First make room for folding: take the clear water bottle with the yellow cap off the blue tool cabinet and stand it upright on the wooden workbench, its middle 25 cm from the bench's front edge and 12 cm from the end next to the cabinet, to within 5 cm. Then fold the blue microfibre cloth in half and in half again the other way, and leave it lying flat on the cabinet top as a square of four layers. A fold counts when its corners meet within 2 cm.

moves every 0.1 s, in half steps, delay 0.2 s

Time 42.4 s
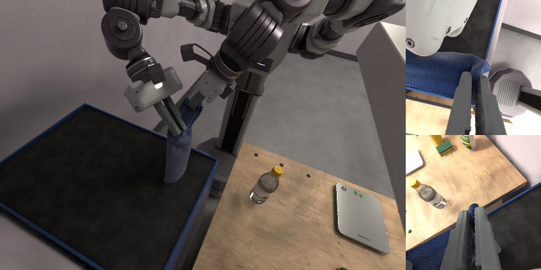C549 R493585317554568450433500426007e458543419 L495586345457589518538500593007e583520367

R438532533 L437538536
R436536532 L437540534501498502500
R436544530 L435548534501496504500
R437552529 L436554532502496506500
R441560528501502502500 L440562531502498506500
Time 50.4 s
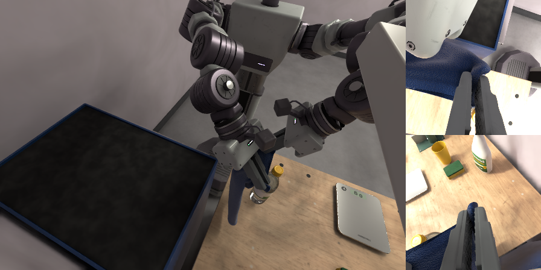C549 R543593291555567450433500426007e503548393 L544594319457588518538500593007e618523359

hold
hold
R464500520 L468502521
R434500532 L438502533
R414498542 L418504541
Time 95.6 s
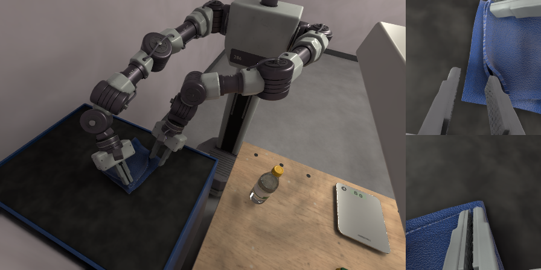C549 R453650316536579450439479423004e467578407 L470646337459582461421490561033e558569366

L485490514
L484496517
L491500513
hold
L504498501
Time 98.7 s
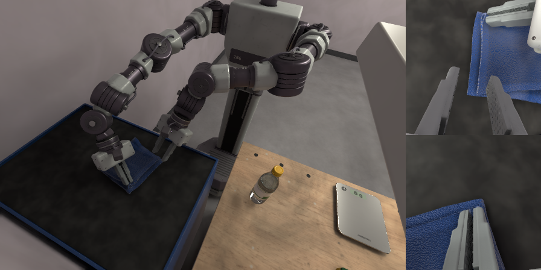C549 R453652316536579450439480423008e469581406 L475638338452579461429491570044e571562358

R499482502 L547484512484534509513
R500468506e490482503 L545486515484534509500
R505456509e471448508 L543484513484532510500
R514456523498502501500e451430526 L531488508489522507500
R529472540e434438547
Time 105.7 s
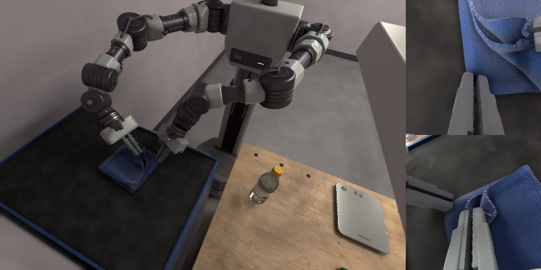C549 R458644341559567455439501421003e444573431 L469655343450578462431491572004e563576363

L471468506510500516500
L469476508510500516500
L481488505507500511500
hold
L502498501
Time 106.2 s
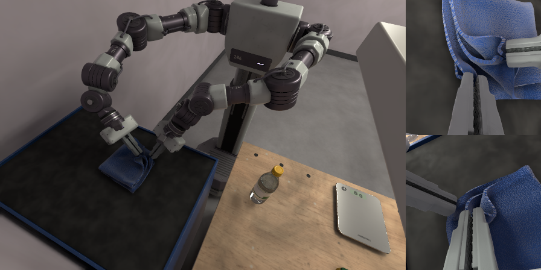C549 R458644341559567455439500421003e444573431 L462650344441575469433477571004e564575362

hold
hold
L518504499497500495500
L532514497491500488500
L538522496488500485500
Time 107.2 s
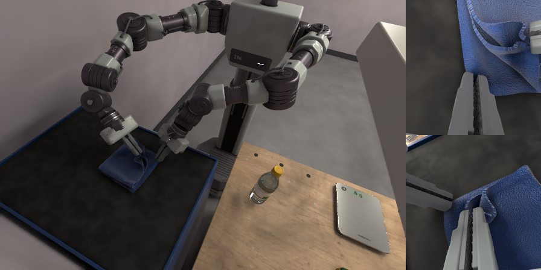C549 R458644341559567455439501421003e444573431 L469655343451578462431492572005e562575364

L517496493
L516496491500500500516
L516496491
L513492494
L510478497
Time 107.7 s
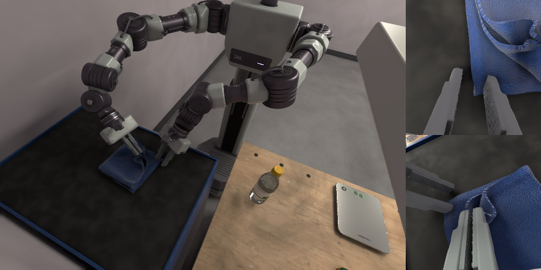C549 R458644341559567455439500421003e444573431 L472655341453579461431495572034e563574363

L506462500
L507454502499502502500
L515454502499506502513
L529456500493514506500
L543456499490524509524
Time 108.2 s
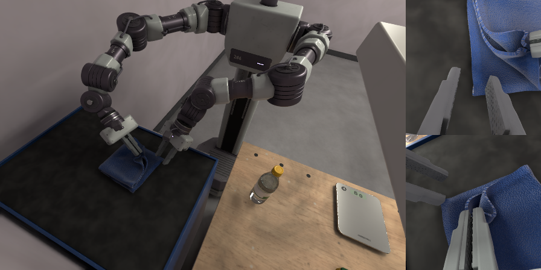C549 R458644341559567455439501420003e444573431 L474647341451578461432495574035e566569360

L554458500488530509500
L558456499488532509520
L556456501488530509500
L551460503488528509500e589482476
L532474504492520508500
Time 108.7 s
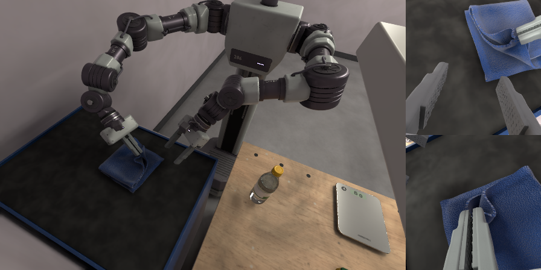C549 R458644341559567455439501420003e444573431 L486636340437570467452499588070e588563350

L515490502
hold
hold
hold
hold
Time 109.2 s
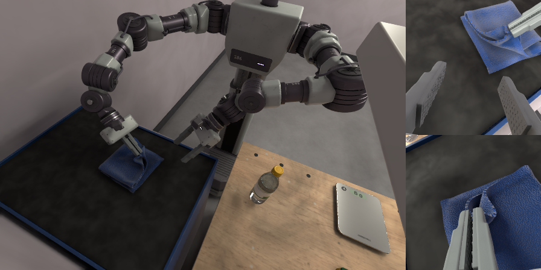C549 R458644341559567455439501421003e444573431 L490633341432567470460500592070e596561348

hold
L504498499
L504498499
hold
hold
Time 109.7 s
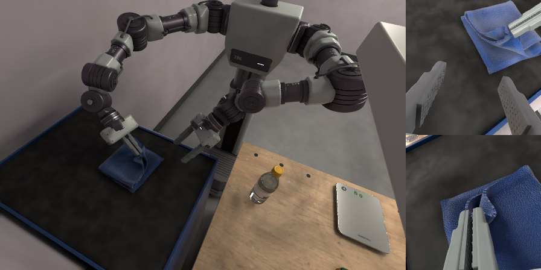C549 R458644341559567455439501421003e444573431 L490633340432567470460500592070e596561348

L486514504505486497487
L469528506510472491474
L456536512512464491500
L458536511512464491466
L462538512512464491500
L465534509512466491478
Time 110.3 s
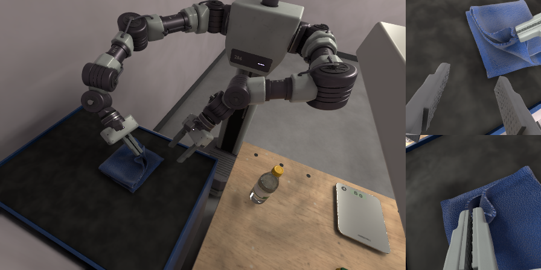C549 R458644341559567455439500421003e444573431 L483639341441572463444497583051e579564353

L472536510509474494500
L475536507505482497493
L480540503501492498500
L484536500
L492532500
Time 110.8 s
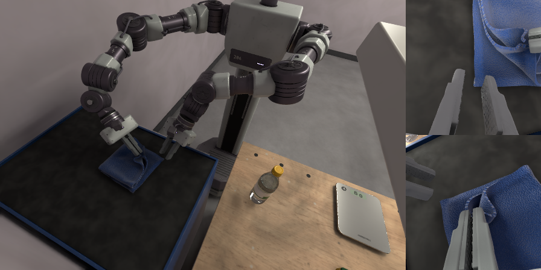C549 R458644341559567455439501421003e444573431 L475649343455579457426494567022e563571363

L499522502
L502514501
L503508503500500500493
L501504504
L499506504500500500489
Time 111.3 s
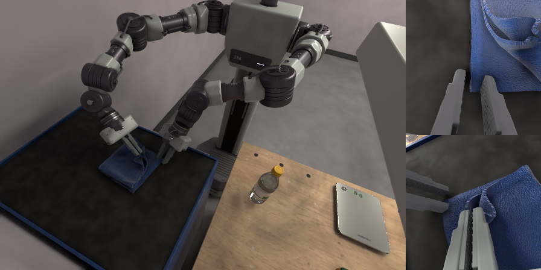C549 R458644341559567455439501421003e444573431 L472655343455579457426495567021e561575364

L497504505
R502498501 L497504505500500500495
R494496500 L497504505
R483494498 L497504505
R479492497 L499502504
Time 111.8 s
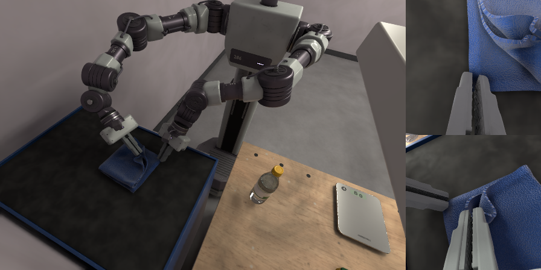C549 R458644341559567455439500421003e444573431 L471656344455578457426495567004e560575365

R481492499 L501500504
R488494501 L501492504505500505500
L497482503509500510500
L492468500510500514500
L484458500509500516500
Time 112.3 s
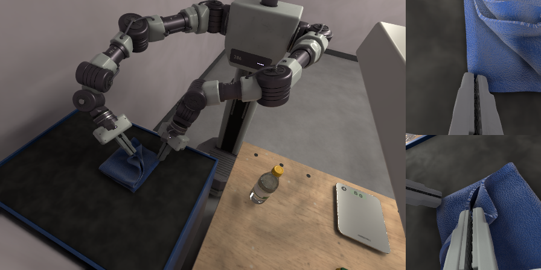C549 R453643340559567455439501421003e446572428 L470655344454578459426492567003e561575364

R505496503 L475454499509500516500
L467456501510500516500
L464464497510500514500
L467472499508500514500
L479484499505502509500
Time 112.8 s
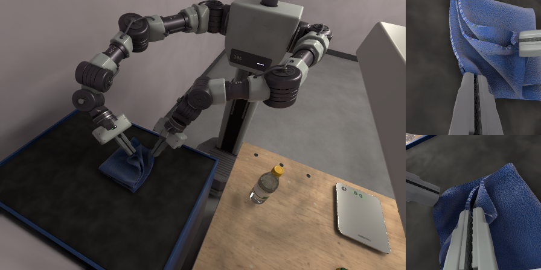C549 R453643340559567455439500421003e446572428 L463646344444575465428477566003e563573363

hold
L502496501501500502500
hold
hold
hold
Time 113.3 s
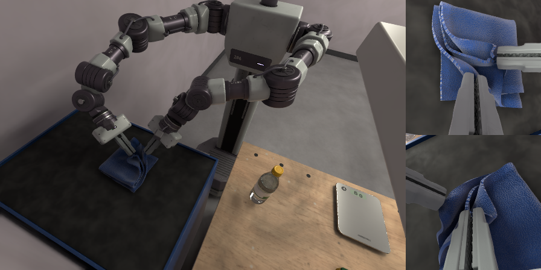C549 R453643340559567455439501420003e446572428 L459643343440573468430471565003e563573363

hold
L503498503
hold
hold
L502498501
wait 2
L509518502496500493500
L515538502490500486500
L520546505487500481500e464506528
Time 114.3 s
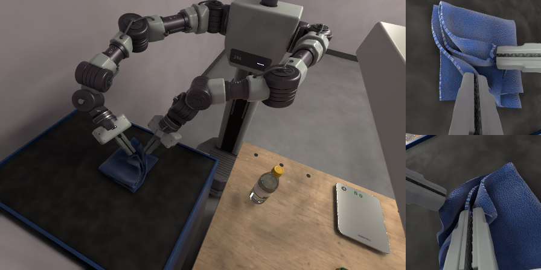C549 R453643340559567455439501421003e446572428 L459644343441574467429473565003e562573363

L524542504486500479500e463502531
L522528504487500481500e467506530
L522518504489500482500
L523508502493500489500
L523506502
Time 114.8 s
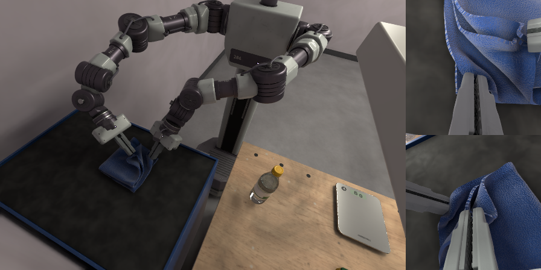C549 R453643340559567455439501421003e446572428 L463653344452578459427491567003e556574368

L519504501
L511504501500500500509
L506502500
L510500497499500498520
L514498496
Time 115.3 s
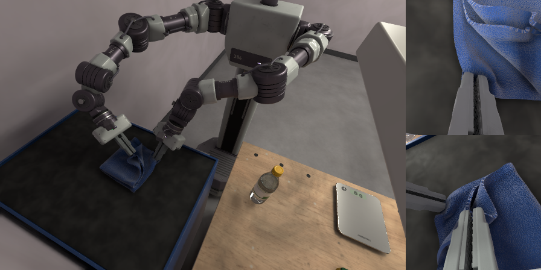C549 R453643340559567455439501420003e446572428 L467655344455578457426494568006e556575368

L515498494500500500518
L515498494
L515494494
L510478497
L506460500500500500503
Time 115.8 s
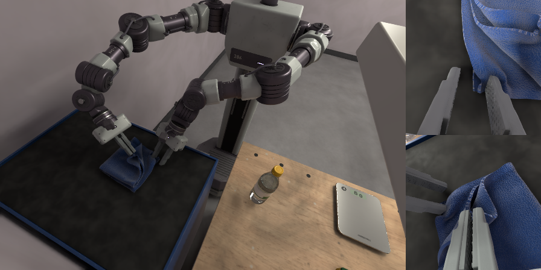C549 R453643340559567455439501421003e446572428 L470654342455578457426495568034e559574366

L511450501498504501500
L521452501497510503511
L538454496493520506500
L554458494490530509518
L562460494488534509500
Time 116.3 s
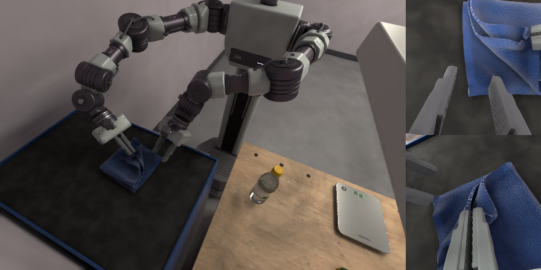C549 R453643340559567455439501420003e446572428 L472645342452577458430495571045e562568363

L563462495488534509517
L560460498488536509500
L556462499488534509500
L537476500493522506500
L517490502
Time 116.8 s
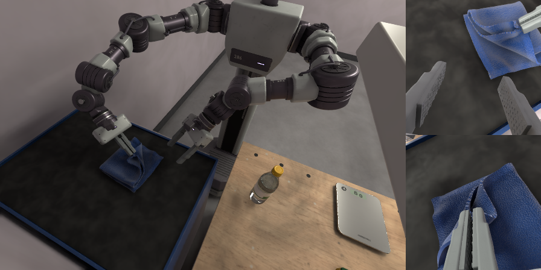C549 R453643340559567455439501420003e446572428 L488634340434568468456500590070e592561349

hold
hold
hold
hold
L487512506505486497487
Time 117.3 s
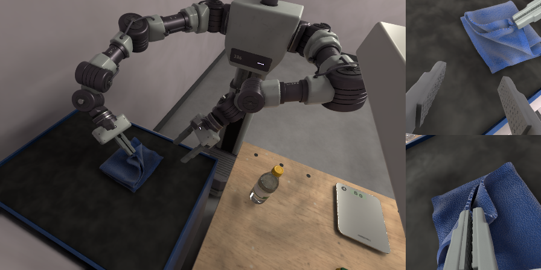C549 R453643340559567455439501421003e446572428 L490633341432567470460500592070e596561348

L469528508509470494474
L454536514512462491500e391512535
L457538516512462491468e395516541
L459534515512462491500e399522548
L464534514512464491479e402526551
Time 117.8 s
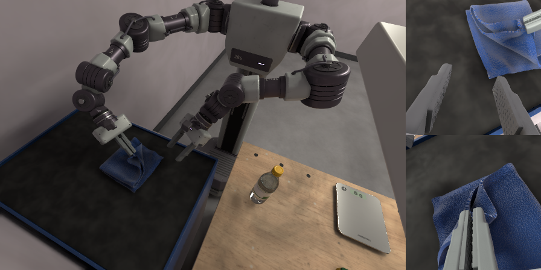C549 R453643340559567455439501421003e446572428 L482640342444573462440496580046e578563354

L470534510509470494500
L475538507505480497494
L480540503501490498500
L485540500
L492532500
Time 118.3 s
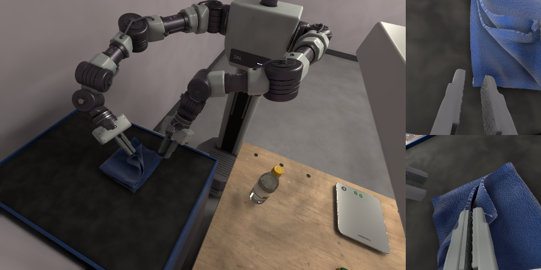C549 R453643340559567455439500421003e446572428 L473650344457579456424495565022e560570364

L498524501
L501514502
L503508503500500500493
L501506504
L497506505500500500488
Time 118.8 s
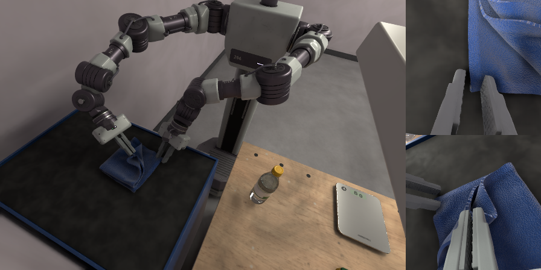C549 R453643340559567455439500420003e446572428 L472655344457578455424495565021e558574366

L497506505
L497506505500500500495
L498504507
L497504505
hold
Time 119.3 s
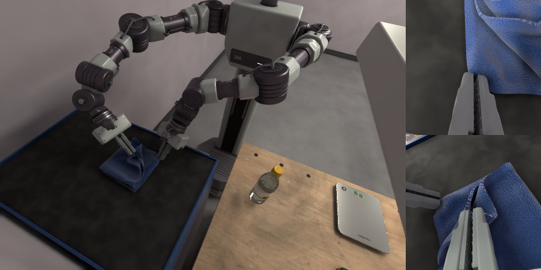C549 R453643340559567455439500420003e446572428 L470656345457578455424495564003e557575367

L501502504502500501500
L501494504506500507500
L497484503509502512500
L490470501510502516500
L479458499511500518500
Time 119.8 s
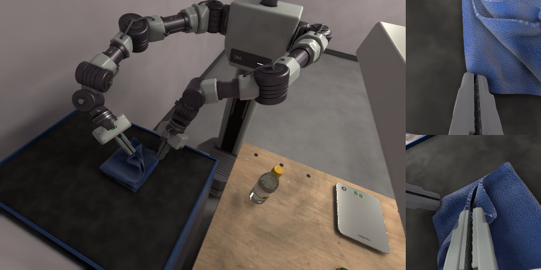C549 R453643340559567455439501421003e446572428 L469655345455578457424491564003e558575367

L465456499509500518500
L457462501509500516500
L469478502505500511500
hold
hold
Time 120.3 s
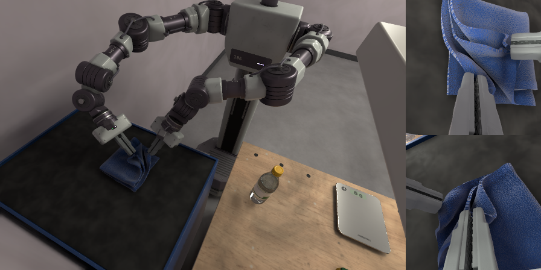C549 R453643340559567455439500421003e446572428 L461647345444574464426476563003e561573364

hold
hold
hold
L511510501495500489500
L516524500488500478500
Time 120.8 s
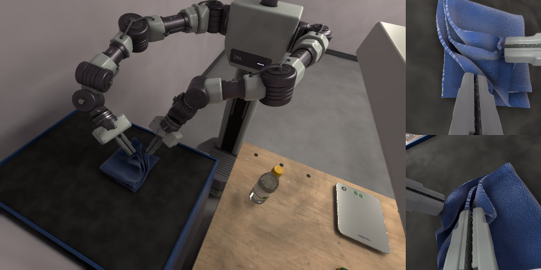C549 R453643340559567455439501420003e446572428 L461646345443574464427475563003e561573364

L519528501485500475500
L520528499486500477500
L518522499490500486500
L515518500
L510514499499500498500
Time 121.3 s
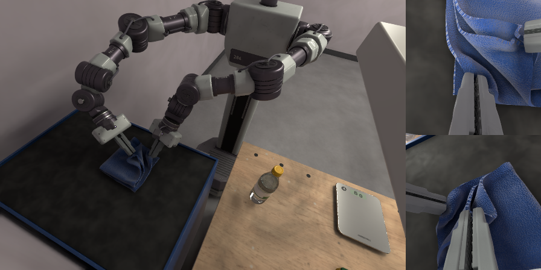C549 R452643340559567455439501421003e446572428 L464653345456578456424494565003e553574371

L508512500
L507508502
hold
hold
hold
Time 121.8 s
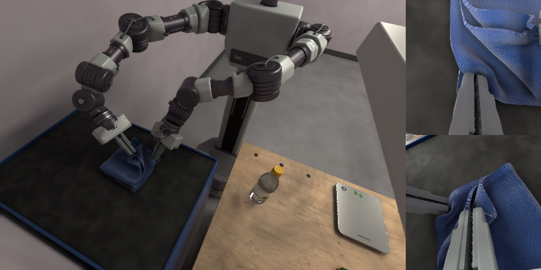C549 R453643340559567455439500420003e446572428 L465655344457579456424495565003e553575371

hold
R519502503
R533508501
R536512503
R532516504
R528518505
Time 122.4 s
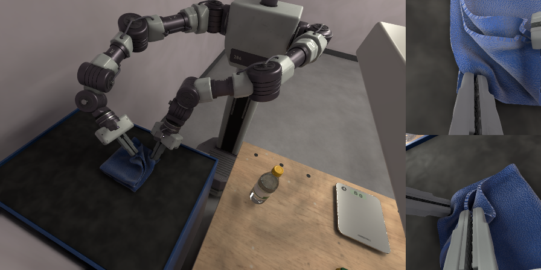C549 R456644340559567455439500420003e445573429 L465655344457579456424495565003e553575371

R526518503500500500510
R517510502498500501509
hold
hold
R503498503500500500512
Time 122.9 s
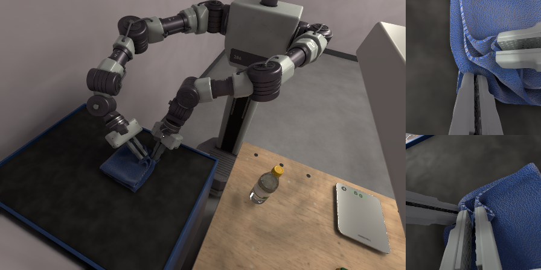C549 R462648340559567455439500420012e444576431 L465655344457579456424495565003e553575371

hold
hold
hold
R501496504
R489482513
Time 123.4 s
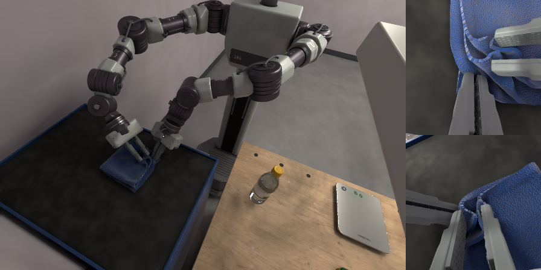C549 R462648341559567455439500420024e444576432 L465655344457579456424495565003e553575371

R474466526501500502492
R464466545502498501500
R462476560503496503490
R463494572503494505491
R467506577504492507486
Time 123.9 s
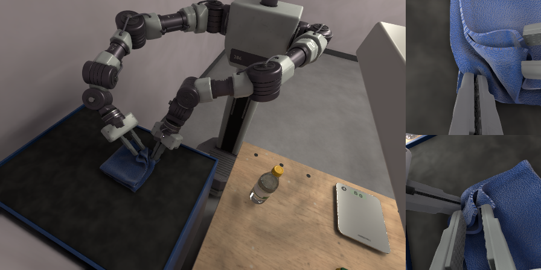C549 R456643347559568456440500420014e440571438 L465655344457579456424495565003e553575371

R473520569505494505500
R480528557
R490522534
hold
hold
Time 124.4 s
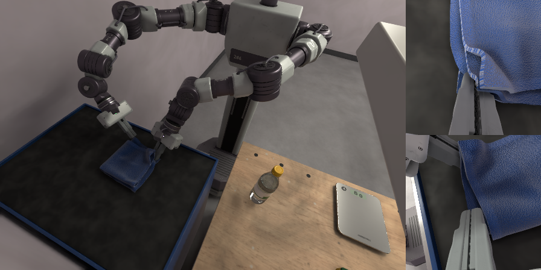C549 R448646362558571460443500418000e436569447 L465655344457579456424495565003e553575371

hold
hold
R509512495
R516526490
R518530489
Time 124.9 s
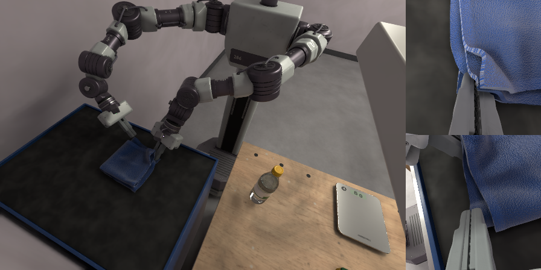C549 R448647364558571460443500418000e436570447 L465655344457579456424495565003e553575371

R511524493
R506518498
R502516501
R497510505
R493504506
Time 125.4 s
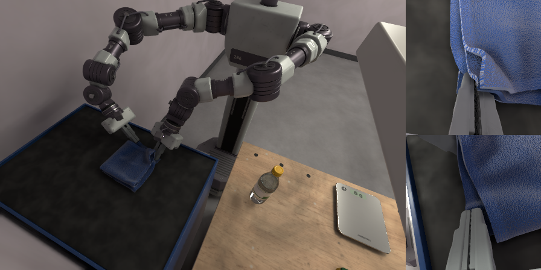C549 R450654362558571460443501418000e437574445 L465655344457579456424495565003e553575371

R488502509
R488502509500500500500
hold
hold
hold
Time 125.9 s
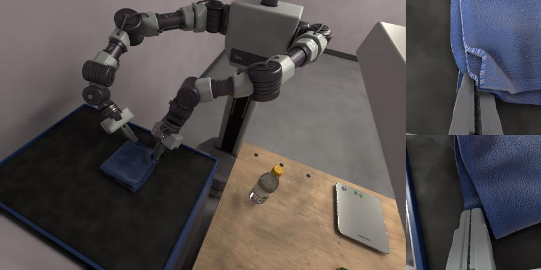C549 R448655363559570460444500417000e437574445 L465655344457579456424495565003e553575371

R497504505
R493504506
R491502506
R493502506
R495502505
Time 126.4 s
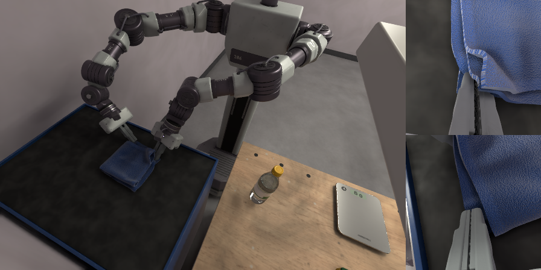C549 R446655363559570460444500417000e437574444 L465655344457579456424495565003e553575371

hold
hold
hold
L504498501
L505492503
L508490508
